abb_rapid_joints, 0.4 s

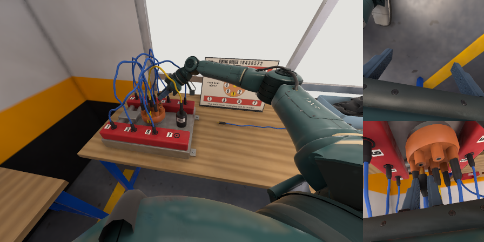R joints 88 36 -90 68 122 -53 -49, 630 -111 1002, 26 68 -69, -94 35 -1, 15. L joints 3 45 -95 59 -1 -13 94, 53 376 425, -1 -2 -100, 1 100 -2, 110. Torso joints 386. Base. Head -20 43. Camera 107 -28 1320, 69 -25 -68, -34 -94 0
T_ROB_R: MoveAbsJ [88.1,36.1,-89.9,68.3,122.1,-53.2,-49.3], vmax, fine, tool0;
T_ROB_R: g_MoveTo 14.7;
T_ROB_L: MoveAbsJ [3.3,45.0,-95.5,59.5,-0.8,-13.5,94.1], vmax, fine, tool0;
T_ROB_L: g_MoveTo 110.0;
Set_torso [386.4];
Set_base [0.0,0.0,0.0];
Set_head [-20.0,43.0];

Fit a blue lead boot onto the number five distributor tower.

T_ROB_R: MoveAbsJ [86.6,36.0,-89.7,68.1,121.7,-52.3,-50.2], vmax, fine, tool0;
T_ROB_R: g_MoveTo 0.4;
T_ROB_L: MoveAbsJ [3.4,45.0,-95.6,59.4,-0.7,-13.4,94.1], vmax, fine, tool0;
Set_base [0.1,0.0,0.0];
